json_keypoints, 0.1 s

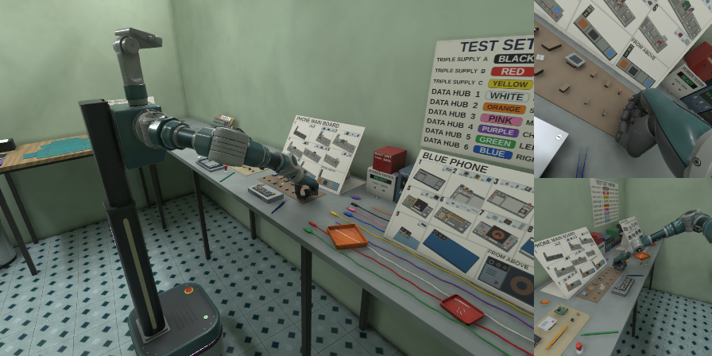R 540 -378 4, 5 3 -100, 100 0 5, 0, tips 18 39 105, 19 55 107, 6 44 72, -10 40 65, -22 39 58. Base. Camera -192 -1189 565, 51 76 -39, 82 -58 -5
{"arm": {"points": [533.6, -381.5, 124.2, 529.6, -377.6, 3.9, 549.6, -377.7, 4.9], "thumb": [17.7, 38.7, 105.4], "index": [19.4, 55.2, 107.3], "middle": [6.3, 43.5, 72.5], "ring": [-9.7, 40.3, 64.6], "little": [-21.5, 39.1, 58.5]}, "base": [0.0, 0.0, 0.000]}

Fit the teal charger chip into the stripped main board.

{"arm": {"points": [533.1, -381.4, 122.9, 528.9, -377.5, 2.6, 549.0, -377.6, 3.6], "thumb": [18.2, 40.7, 104.6], "index": [19.8, 53.0, 106.5], "middle": [6.3, 43.5, 69.5], "ring": [-9.7, 40.3, 61.6], "little": [-20.4, 39.1, 56.6]}, "base": [0.0, -0.1, 0.000]}
